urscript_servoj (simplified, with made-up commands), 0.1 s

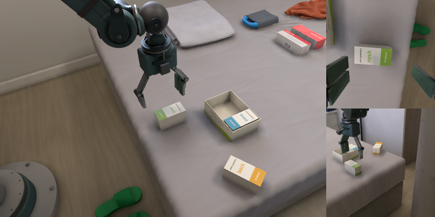R joints -33 52 145 0 91 74, 774 477 147, -1 0 -100, -66 -75 1, 140. Torso joints 72. Camera 1050 -84 750, -30 61 -73, 93 36 -8
servoj([-0.5693, 0.9161, 2.5229, 0.0027, 1.5822, 1.2945])
rq_move(38)
set_torso([0.072])

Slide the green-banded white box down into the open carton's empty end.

servoj([-0.5622, 0.9514, 2.5265, 0.0001, 1.5740, 1.3397])
